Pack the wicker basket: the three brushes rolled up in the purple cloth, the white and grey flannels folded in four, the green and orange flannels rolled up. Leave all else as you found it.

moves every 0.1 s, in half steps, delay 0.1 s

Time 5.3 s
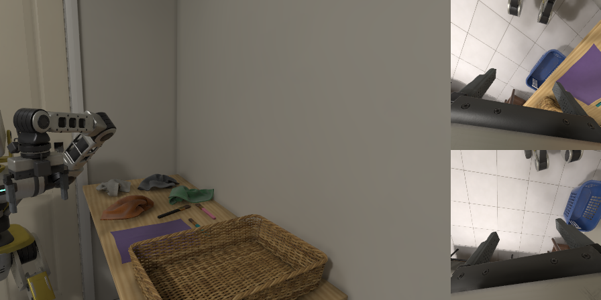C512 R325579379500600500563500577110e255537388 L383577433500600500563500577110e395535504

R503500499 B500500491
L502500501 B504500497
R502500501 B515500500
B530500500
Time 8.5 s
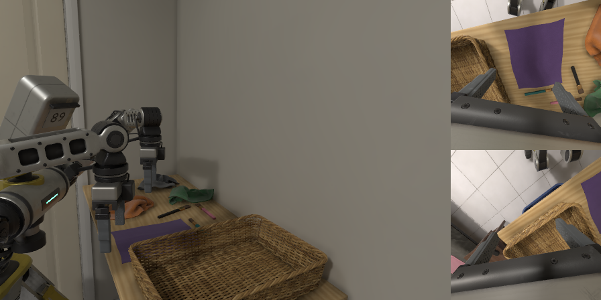C512 R445579402500600500486500599110e386537356 L444577482500600500486500599110e403535537

B507501564
B507501557
B506500551
R499500497 B505500544
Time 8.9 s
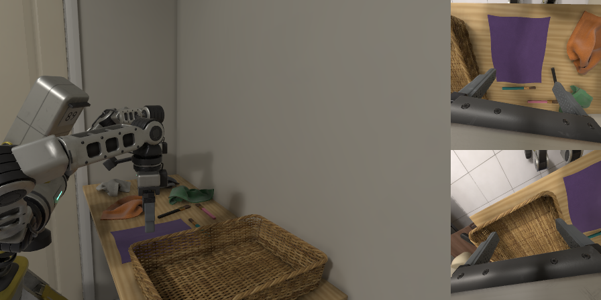C512 R457579423500600500468500595110e409537368 L441577501500600500468500595110e390535548

B504500536
B503500527
L501500498 B502500519
B501500511
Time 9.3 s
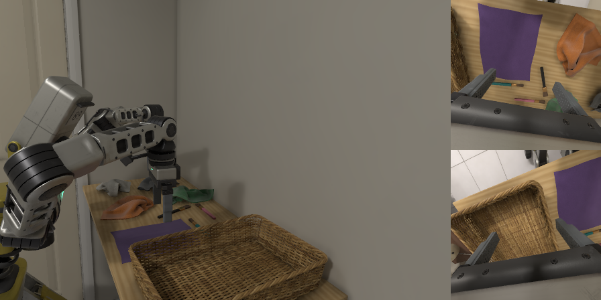C512 R462579435500600500459500591110e421537376 L438577511500600500459500591110e382535553

R499500497 L499500497
hold
hold
hold
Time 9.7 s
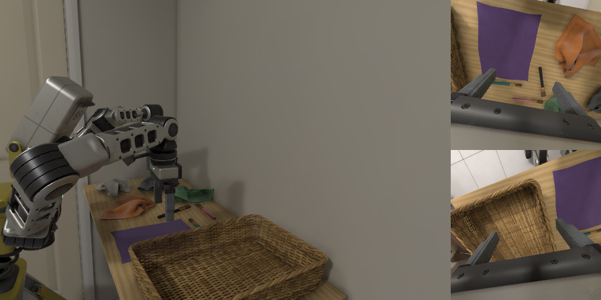C512 R463579436500600500458500591110e423537377 L438577512500600500457500591110e381535554

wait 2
L500500496498500499500
L503502490494498499500
L505504482488496500500e502502501
L507506474484494500500
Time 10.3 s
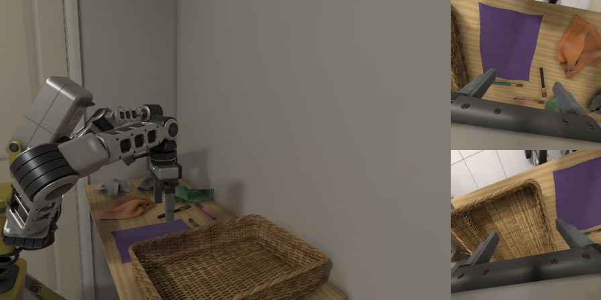C512 R463579436500600500458500591110e423537377 L438577511501600498457502590110e381535554

L509504464479492497500e500500500
L511502456473488499500e499500502
L514500450469484499500e501502503
L517498443466482500500e501504503
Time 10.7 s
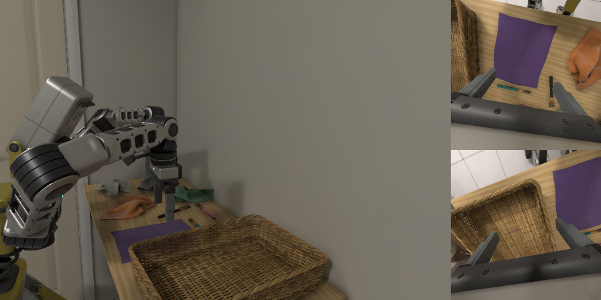C512 R463579436500600500458500591110e423537377 L440578503502598483451516586110e381536554

L520492438461480501500e501504503
L524484436455476503500e503504504
L530478437451470502500e502506505
L537468438447464505500e501508507
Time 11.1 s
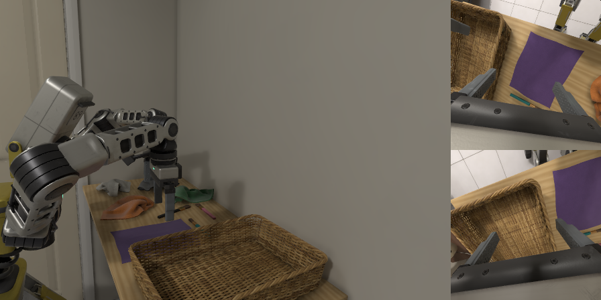C512 R463579436500600500458500591110e423537377 L445576490506589455439539569110e382536554

L544460442445460509500e503508506
L553452449443456512500e504506505
L562446461439452515500e503506506
L573444476438448516500e503508506
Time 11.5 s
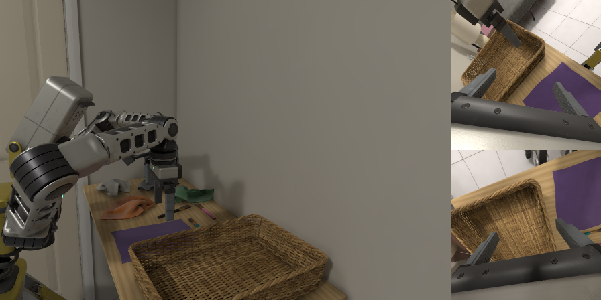C512 R463579436500600500457500591110e423537377 L454568477519565427421555528110e382538555

L582442493437444520500e503510506
L587446507434440525500e506512506
L588458514432440529500e511516504
L585476515431442535500e521522500
